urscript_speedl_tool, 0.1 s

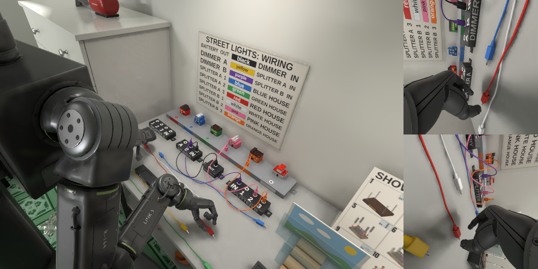R 55 664 376, 39 74 -55, 81 0 58, 14, tips 12 21 105, 13 59 105, 5 37 63, -8 34 55, -18 33 50. L -227 664 776, -41 74 53, -78 0 -62, 14, tips 13 -21 104, 12 -58 105, 6 -36 62, -8 -34 55, -18 -33 50. Base. Camera 701, 3 62 79, 100 -5 0

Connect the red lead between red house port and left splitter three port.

speedl(in_tool([0.022, 0.000, 0.024, 0.00, 0.00, 0.00]), a=5) # right
rq_move(210) # right
set_thumb([0.000, 0.000, 0.000]) # right
set_index([0.000, 0.000, 0.000]) # right
set_middle([0.000, 0.000, 0.000]) # right
set_ring([0.000, 0.000, 0.000]) # right
set_little([0.000, 0.000, 0.000]) # right
speedl(in_tool([0.021, 0.000, 0.023, 0.04, -0.02, 0.09]), a=5) # left
rq_move(209) # left
set_thumb([0.000, 0.000, 0.000]) # left
set_index([0.000, 0.000, 0.000]) # left
set_middle([0.000, 0.000, 0.000]) # left
set_ring([0.000, 0.000, 0.000]) # left
set_little([0.000, 0.000, 0.000]) # left
set_base([0.000, 0.000, 0.00])
